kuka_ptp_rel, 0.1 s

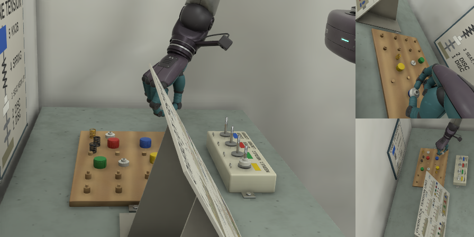R joints 27 57 6 107 -97 -31 27, 486 -50 72, 0 0 -100, 64 77 0, 7, tips 18 31 107, 19 62 108, 7 44 63, -10 41 57, -22 41 51. Torso joints 842. Base. Camera 511 1062 423, -4 -95 -30, -100 3 5

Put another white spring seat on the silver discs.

PTP_REL {A1 0.28, A2 -0.80, A3 1.25, A4 4.05, A5 6.71, A6 0.77, A7 -7.10}
GRIP(0.0)
